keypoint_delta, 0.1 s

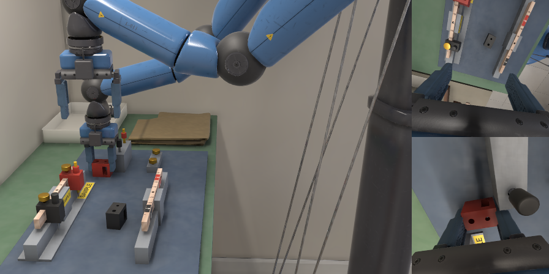R -291 553 1195, 0 100 0, 100 0 -6, 50. L -234 297 907, -1 100 1, 100 1 8, 94. Base. Camera 597, 0 36 93, 100 0 0

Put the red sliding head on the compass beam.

R500491500509501500489501501 L500500500 B500500500
